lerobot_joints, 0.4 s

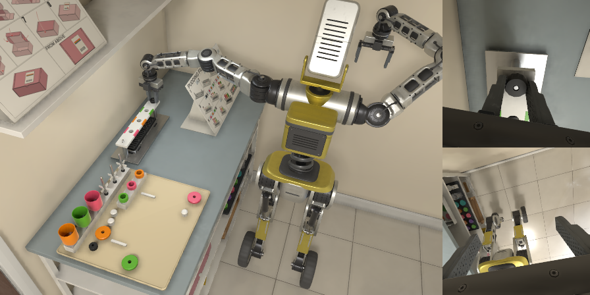R joints 144 40 -112 102 -48 98 -124, 366 -171 415, 0 0 -100, 0 -100 0, 110. L joints 93 62 106 42 -105 -79 -110, 128 776 123, 0 0 -100, -12 -99 0, 30. Torso joints 428. Base. Camera -1166 -34 1250, 68 23 -70, 34 -94 2
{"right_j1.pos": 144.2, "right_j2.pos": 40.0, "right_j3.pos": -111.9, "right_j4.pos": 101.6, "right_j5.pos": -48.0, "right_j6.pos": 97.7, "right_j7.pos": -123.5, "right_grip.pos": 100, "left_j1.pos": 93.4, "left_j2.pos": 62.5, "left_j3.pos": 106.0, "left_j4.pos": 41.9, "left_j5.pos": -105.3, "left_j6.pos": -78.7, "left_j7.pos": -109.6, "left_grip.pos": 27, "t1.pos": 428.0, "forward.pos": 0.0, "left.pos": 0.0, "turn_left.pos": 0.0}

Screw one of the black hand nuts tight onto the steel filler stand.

{"right_j1.pos": 144.2, "right_j2.pos": 40.0, "right_j3.pos": -111.9, "right_j4.pos": 101.7, "right_j5.pos": -48.1, "right_j6.pos": 97.7, "right_j7.pos": -123.5, "right_grip.pos": 100, "left_j1.pos": 93.5, "left_j2.pos": 62.4, "left_j3.pos": 105.7, "left_j4.pos": 42.0, "left_j5.pos": -105.2, "left_j6.pos": -78.8, "left_j7.pos": -109.1, "left_grip.pos": 41, "t1.pos": 428.1, "forward.pos": 0.0, "left.pos": 0.0, "turn_left.pos": 0.0}
